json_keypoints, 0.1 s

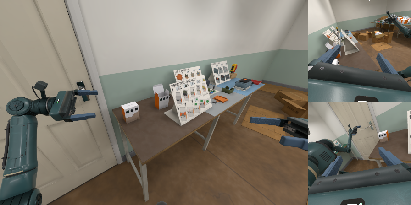R 349 -301 304, 21 98 -7, 94 -22 -27, 110. L 461 276 297, 36 -93 -9, -88 -30 -36, 110. Base. Camera 119 6 514, 86 5 -51, 6 -100 0
{"right": {"points": [323.8, -418.0, 312.4, 287.6, -286.7, 321.5, 409.6, -315.1, 286.5]}, "left": {"points": [418.2, 388.0, 308.4, 403.6, 256.7, 274.1, 518.5, 296.3, 320.5]}, "base": [0.0, 0.0, 0.000]}

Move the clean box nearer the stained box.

{"right": {"points": [324.4, -418.6, 312.1, 288.2, -287.3, 321.3, 410.1, -315.6, 286.1]}, "left": {"points": [418.8, 387.4, 308.4, 404.2, 256.1, 274.1, 519.1, 295.6, 320.4]}, "base": [24.0, -24.6, 0.034]}
